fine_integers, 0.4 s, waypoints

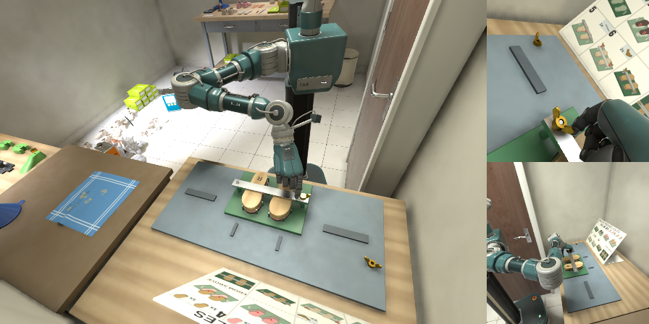R 518 -116 87, -1 1 -100, 99 14 -1, 46, tips 15 7 124, 14 92 125, 6 44 74, -10 40 66, -22 39 59. Base. Camera 976 -195 647, -71 -10 -70, -2 99 -12
51826,-11609,8747,-20550,-23635,-14,4641,1510,675,12443,1442,9234,12528,582,4398,7414,-972,3981,6629,-2153,3935,5937,0,0,0

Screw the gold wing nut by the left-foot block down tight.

50396,-8981,8755,-20542,-23630,26,4229,1510,646,12433,1492,8405,12499,580,4399,7425,-976,3973,6631,-2135,3936,5943,0,0,0
